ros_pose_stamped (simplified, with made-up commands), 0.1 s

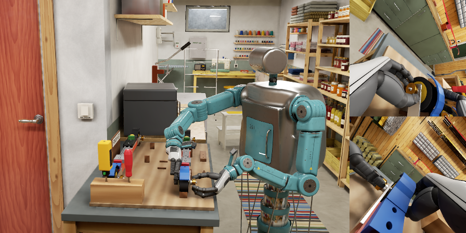R 637 138 951, 16 30 -94, 45 82 34, 6, tips 16 32 124, 16 62 125, 7 45 63. L 571 181 943, 88 -48 0, -38 -70 61, 30, tips 15 -22 124, 24 -67 125, 7 -67 125. Base. Camera 1228 1351 1495, -42 -88 -21, -90 43 1
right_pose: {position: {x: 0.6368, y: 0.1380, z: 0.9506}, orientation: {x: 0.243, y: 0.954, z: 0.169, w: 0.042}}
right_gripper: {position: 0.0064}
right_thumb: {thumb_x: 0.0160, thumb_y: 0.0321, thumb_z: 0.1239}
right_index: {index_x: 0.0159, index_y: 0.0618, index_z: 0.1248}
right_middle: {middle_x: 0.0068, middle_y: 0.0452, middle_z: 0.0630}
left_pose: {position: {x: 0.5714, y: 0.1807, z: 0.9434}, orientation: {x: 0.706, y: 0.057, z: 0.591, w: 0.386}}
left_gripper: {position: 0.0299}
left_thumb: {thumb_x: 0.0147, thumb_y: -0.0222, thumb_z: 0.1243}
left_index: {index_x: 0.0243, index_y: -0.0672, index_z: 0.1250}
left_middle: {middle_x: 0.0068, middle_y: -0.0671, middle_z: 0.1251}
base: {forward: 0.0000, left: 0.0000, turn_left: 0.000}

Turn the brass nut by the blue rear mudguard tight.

right_pose: {position: {x: 0.6354, y: 0.1394, z: 0.9510}, orientation: {x: 0.244, y: 0.954, z: 0.169, w: 0.041}}
right_gripper: {position: 0.0000}
right_thumb: {thumb_x: 0.0227, thumb_y: 0.0647, thumb_z: 0.1090}
right_index: {index_x: 0.0215, index_y: 0.0297, index_z: 0.1088}
right_middle: {middle_x: 0.0068, middle_y: 0.0452, middle_z: 0.0632}
left_pose: {position: {x: 0.5712, y: 0.1811, z: 0.9432}, orientation: {x: 0.706, y: 0.057, z: 0.591, w: 0.386}}
left_gripper: {position: 0.0272}
left_thumb: {thumb_x: 0.0148, thumb_y: -0.0211, thumb_z: 0.1242}
left_index: {index_x: 0.0243, index_y: -0.0632, index_z: 0.1250}
left_middle: {middle_x: 0.0068, middle_y: -0.0620, middle_z: 0.1251}
base: {forward: -0.0001, left: -0.0002, turn_left: -0.001}
